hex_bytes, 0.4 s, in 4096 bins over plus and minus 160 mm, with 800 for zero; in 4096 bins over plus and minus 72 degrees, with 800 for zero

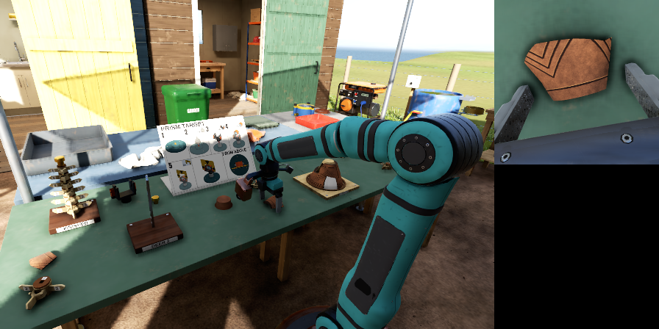R 111 585 923, 9 99 6, 53 0 -85, 97. Base. Camera 599, 1 41 91, 100 -3 0

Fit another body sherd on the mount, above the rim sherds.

8057FA803800800800805800800800
